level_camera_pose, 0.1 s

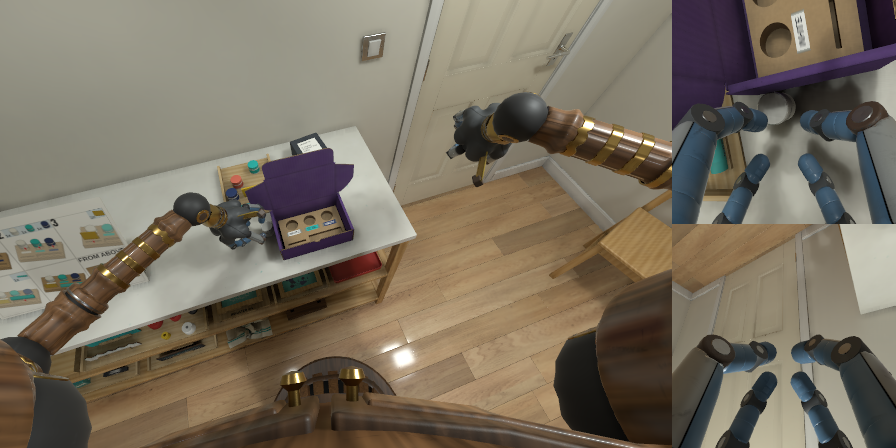R 351 561 602, 12 77 63, -59 -45 66, 30, tips 0 -25 179, 24 0 179, 0 24 179, -24 0 179. L -273 853 498, 27 91 33, 77 1 -64, 54, tips 0 37 179, 37 0 179, 0 -37 179, -37 0 179. Base. Camera 919, 0 85 52, 100 0 0
R588640401512577563441455566030t500500500i500500500m500500500r500500500 L432713374527591533577501436054t500500500i500500500m500500500r500500500 B500500500

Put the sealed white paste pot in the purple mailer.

L432715375527590533577500436054
